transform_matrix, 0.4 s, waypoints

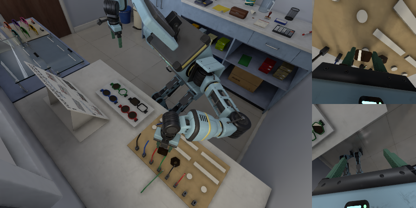R 401 -278 204, 0 0 -100, 0 -100 0, 110. L 480 458 54, 8 7 -99, -63 78 0, 49. Base. Camera 702 662 793, -35 -49 -80, -85 52 6
right matrix: 1.000 0.000 0.000 0.401 0.000 -1.000 0.000 -0.278 0.000 0.000 -1.000 0.204; gripper: 0.110
left matrix: -0.774 -0.627 0.083 0.480 -0.624 0.779 0.067 0.458 -0.106 0.000 -0.994 0.054; gripper: 0.049
base: 0.000 0.000 0.000

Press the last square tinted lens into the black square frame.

left matrix: -0.816 -0.572 0.087 0.469 -0.568 0.820 0.069 0.401 -0.110 0.007 -0.994 0.084; gripper: 0.044
